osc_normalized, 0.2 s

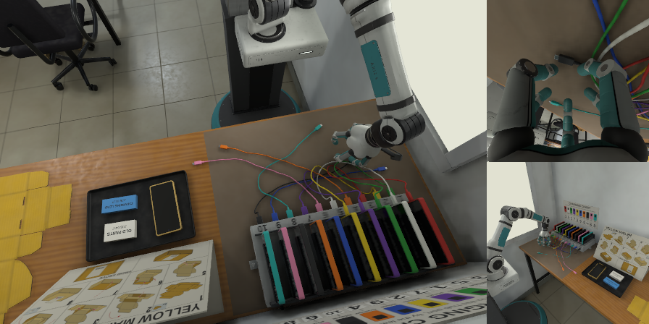R 570 163 852, -27 -7 -96, -6 -99 9, 61, tips 0 -39 147, 37 -12 146, 23 31 146, -22 31 146, -37 -12 146. Base. Camera 866 -228 1599, -39 5 -92, 18 98 -2

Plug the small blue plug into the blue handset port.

[0.020, 0.013, -0.005, 0.000, 0.000, 0.000, 0.23, 0.000, 0.000, 0.000, 0.000, 0.000, 0.000, 0.000, 0.000, 0.000, 0.000, 0.000, 0.000, 0.000, 0.000, 0.000, 0.000, 0.000, 0.000]
